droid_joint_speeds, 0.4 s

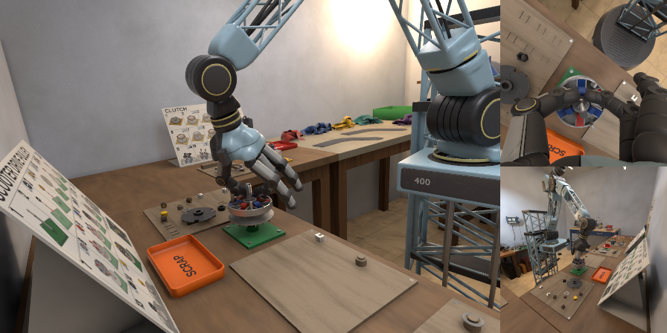R joints 27 26 -1 107 -11 63 -135, 521 -297 82, -33 -3 -94, -38 92 11, 5, tips 0 -18 158, 30 95 176, 0 11 161, -30 95 176. Torso joints 389. Base. Camera 950 187 321, -64 -73 -26, -73 67 -9

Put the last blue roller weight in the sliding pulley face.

[0.00, -0.02, 0.00, -0.01, 0.00, 0.03, -0.01, 0.95, 0.000, -0.017, 0.007, 0.000, 0.000, 0.000, 0.000, 0.023, 0.012, 0.000, 0.000, 0.000, 0.000, 0.000, 0.000, 0.000]
